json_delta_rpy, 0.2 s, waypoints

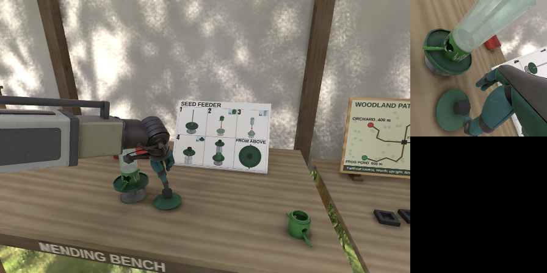R 434 -478 89, -3 -21 -98, 99 11 -5, 67, tips 15 7 122, 24 88 123, 7 89 123, -9 32 78, -18 32 70. Base. Camera -261 -473 507, 91 -20 -36, -21 -98 -1

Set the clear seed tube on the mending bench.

{"arm": {"position": {"x": 22.7, "y": 14.8, "z": 46.7}, "rotation": {"roll": 2.6, "pitch": -0.5, "yaw": 0.8}, "grip": 0.83, "thumb": {"thumb_x": 0.1, "thumb_y": -5.8, "thumb_z": 0.0}, "index": {"index_x": -0.1, "index_y": 4.8, "index_z": -1.0}, "middle": {"middle_x": 0.0, "middle_y": 5.0, "middle_z": 0.0}, "ring": {"ring_x": 0.1, "ring_y": -0.3, "ring_z": -0.7}, "little": {"little_x": 0.2, "little_y": 0.5, "little_z": 1.1}}}
